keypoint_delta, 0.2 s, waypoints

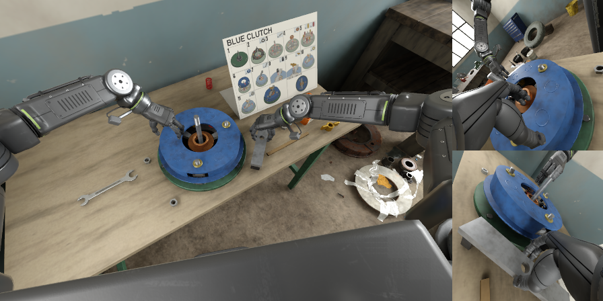R 127 585 414, 0 100 0, -97 0 26, 32, tips 12 14 105, 20 58 106, 4 58 106, -8 34 48, -18 34 43. L -188 513 379, 0 100 1, -99 0 12, 60, tips 13 -3 104, 20 -76 105, 5 -75 105, -8 -34 55, -18 -33 50. Base. Camera 1453, 0 85 52, 100 0 0

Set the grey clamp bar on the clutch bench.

R499500499491500503511500498t500501500i500501500m500500501r500500500l500500500 L500500500495500501504500500t500500500i500500500m500500500r500500499l500500500 B500500500
